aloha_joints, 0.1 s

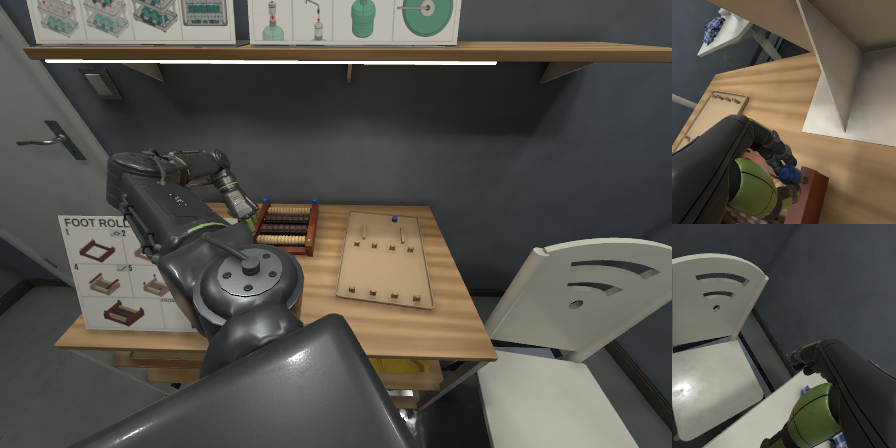R joints 107 50 -72 114 -100 98 -118, 453 -187 382, 0 0 -100, 100 0 0, 96, tips 15 -12 123, 21 106 124, 4 106 125, -13 107 122, -28 104 102. L joints 80 114 -111 55 136 -97 -141, 45 668 98, 0 0 -100, -28 96 0, 14, tips 15 -31 124, 24 -61 125, 6 -59 125, -10 -42 56, -22 -41 51. Torso joints 365. Base. Head 62 42. Camera 59 76 601, 35 65 -67, 88 -47 0
[1.396, 1.997, -1.936, 0.967, 2.370, -1.686, -2.465, 0.14, 0.015, -0.031, 0.124, 0.024, -0.061, 0.125, 0.006, -0.059, 0.125, -0.010, -0.042, 0.056, -0.022, -0.041, 0.051, 1.874, 0.874, -1.252, 1.995, -1.748, 1.706, -2.066, 1.00, 0.015, -0.012, 0.123, 0.021, 0.106, 0.124, 0.004, 0.106, 0.125, -0.013, 0.107, 0.122, -0.028, 0.104, 0.102, 0.365, 0.000, 0.000, 0.000, 1.083, 0.735]

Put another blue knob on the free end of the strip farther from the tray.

[1.424, 1.981, -1.990, 0.950, 2.380, -1.666, -2.483, 0.00, 0.016, -0.043, 0.121, 0.022, -0.053, 0.123, 0.006, -0.055, 0.123, -0.011, -0.042, 0.057, -0.021, -0.041, 0.051, 1.874, 0.874, -1.252, 1.995, -1.748, 1.706, -2.066, 1.00, 0.015, -0.012, 0.123, 0.021, 0.106, 0.124, 0.004, 0.106, 0.125, -0.013, 0.107, 0.122, -0.028, 0.104, 0.102, 0.365, 0.000, 0.000, 0.000, 1.082, 0.734]
